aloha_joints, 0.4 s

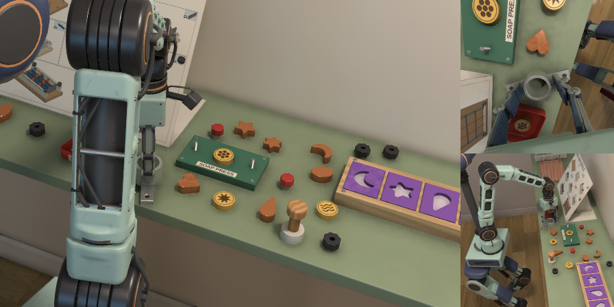R joints -25 9 3 115 -1 56 82, 386 184 968, 0 0 -100, -81 -58 0, 70. Torso joints 293. Camera -412 -400 1794, 70 36 -62, 51 -85 9
[-0.434, 0.166, 0.050, 2.003, -0.012, 0.977, 1.439, 0.51, 0.293]

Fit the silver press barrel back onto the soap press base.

[-0.434, 0.166, 0.050, 2.004, -0.012, 0.975, 1.439, 0.22, 0.293]
